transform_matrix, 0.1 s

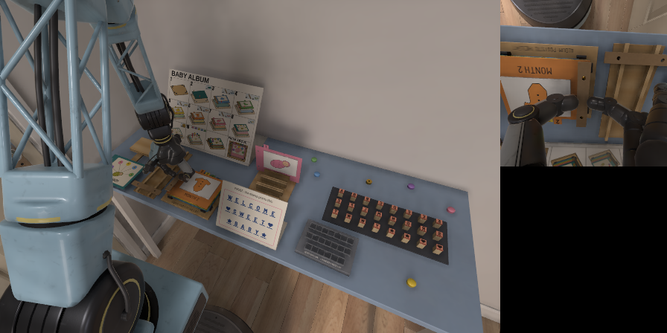R 524 202 849, 1 0 -100, 10 99 0, 12, tips 0 -20 159, 30 121 160, 0 15 160, -30 116 164. Base. Camera 51 -281 1540, 63 26 -73, 34 -94 -4
matrix: -0.995 0.103 0.005 0.524 0.103 0.995 0.000 0.202 -0.005 0.001 -1.000 0.849; gripper: 0.012; thumb: 0.000 -0.020 0.159; index: 0.030 0.121 0.160; middle: 0.000 0.015 0.160; ring: -0.030 0.116 0.164
base: 0.000 0.000 0.000

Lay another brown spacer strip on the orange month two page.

matrix: -0.995 0.103 0.005 0.524 0.103 0.995 0.000 0.202 -0.005 0.000 -1.000 0.842; gripper: 0.009; thumb: 0.000 -0.018 0.157; index: 0.030 0.120 0.162; middle: 0.000 0.014 0.159; ring: -0.030 0.121 0.160
